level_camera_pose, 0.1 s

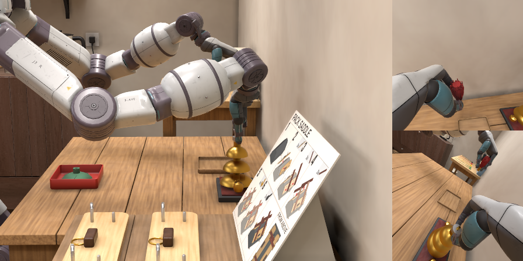R 128 411 1779, 0 100 -1, 3 1 100, 10, tips 21 37 153, 23 81 154, 9 54 90. L 114 286 2114, 9 91 -40, -98 1 -21, 0, tips 22 -44 152, 24 -74 154, 9 -56 78. Base. Camera 590, 0 22 98, 100 0 0
R532603695500600499503501600010t500500500i500500500m500500500 L529572779509591460402501479000t500500500i500500500m500500500 B500500500

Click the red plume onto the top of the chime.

R532603695500600500548500588000t501508498i501492498m500500496 L528571778509591460402501479000t503480493i503519493
